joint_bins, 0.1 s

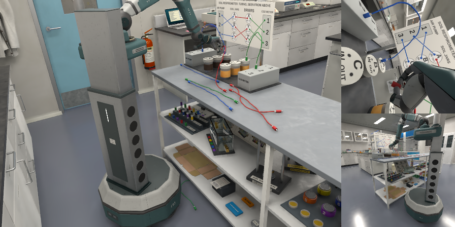R joints 26 57 100 -42 -33, 668 -301 960, 32 -52 -79, 93 3 36, 1, tips 18 35 106, 19 57 107, 6 45 63. Torso joints 762. Base. Camera -1040 -1136 1437, 71 55 -44, 58 -81 -8

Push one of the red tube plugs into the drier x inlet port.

131 133 117 132 113 0 128 128 128 128 128 128 128 128 128 128 128 128 128
